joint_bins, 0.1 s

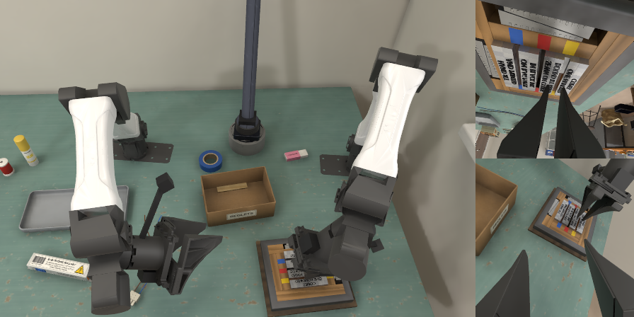R joints 15 36 76 77 31 43, 378 -49 157, -29 81 -51, 65 56 52, 65. L joints 16 12 110 43 62 -58, 390 154 47, 10 -51 -85, 98 20 -1, 14. Camera 735 34 795, -65 -5 -76, -9 100 1

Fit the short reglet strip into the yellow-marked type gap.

128 128 128 128 128 128 219 128 125 120 138 128 127 103
